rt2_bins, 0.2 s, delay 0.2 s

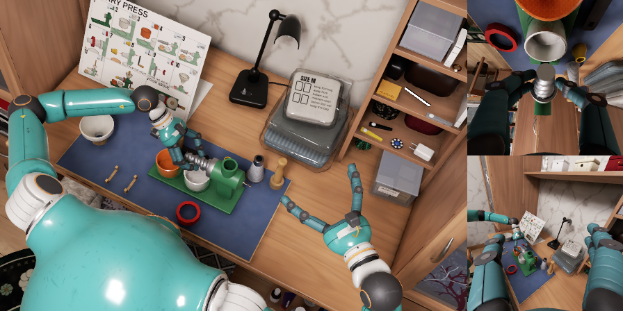R 311 -285 515, 66 75 -7, 74 -64 20, 126, tips 0 -75 146, 12 74 147, -12 74 147. L 461 66 138, 0 -68 -74, 100 -1 0, 32, tips 0 25 145, 12 -22 147, -12 -27 146. Base. Camera -273 -296 1442, 51 18 -84, 44 -89 8

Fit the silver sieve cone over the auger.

0 128 128 128 128 128 128 0 128 128 128 128 128 128 128 128 128 131 143 144 131 132 132 167 128 129 128 128 127 128 128 127 128 128 128 128
